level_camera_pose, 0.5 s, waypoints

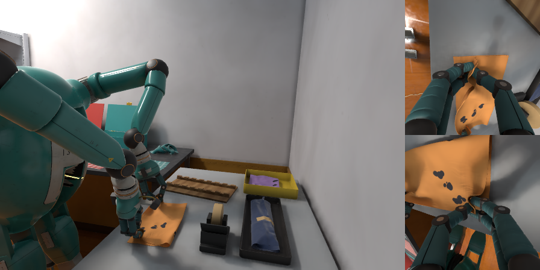R -170 393 676, 5 93 37, -12 38 -92, 0, tips 0 -7 146, 12 5 148, -12 0 146. L -142 392 894, 38 93 0, 92 -38 -6, 0, tips 0 5 146, 12 -5 147, -12 -5 148. Base. Camera 420, 1 17 99, 100 -5 0
R458598419505593537488538408000t500500500i500500500m500500500 L464598474538593500592462494000t500500500i500500500m500500500 B500500500

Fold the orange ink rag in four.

R458598419505593537488538408001t500517491i500484493m500492496 L465598474537593501593463494000t500484492i500512495m500514493 B501500500
